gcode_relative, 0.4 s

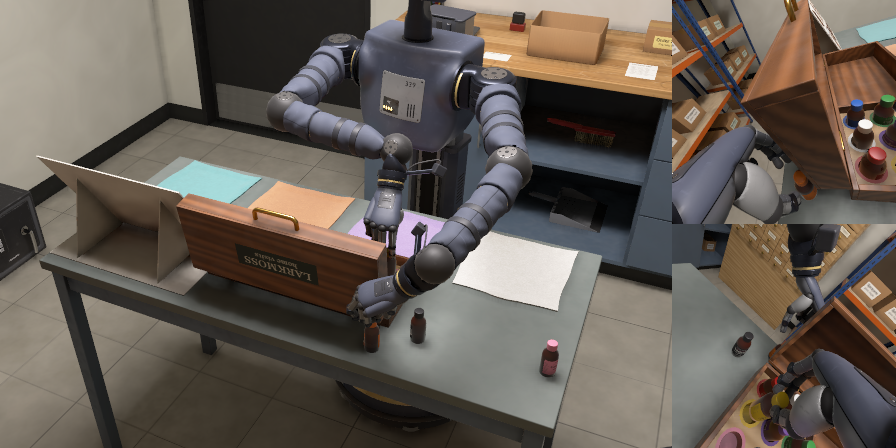R 490 198 946, 0 0 -100, 95 32 0, 12, tips 15 33 124, 24 60 125, 6 61 125, -10 43 56, -22 42 51. L 658 266 912, -25 -17 -95, -57 82 0, 36, tips 15 -21 124, 23 -72 125, 7 -73 126, -10 -40 66, -21 -39 60. Base. Camera 1613 859 1885, -67 -49 -56, -58 82 -1

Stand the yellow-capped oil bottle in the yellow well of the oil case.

T1 G91 G1 X0.9 Y0.4 Z-9.4 A0.0 B0.0 C0.0 S0.0
T2 G91 G1 X0.0 Y0.0 Z0.0 A0.0 B0.0 C0.0 S36.5
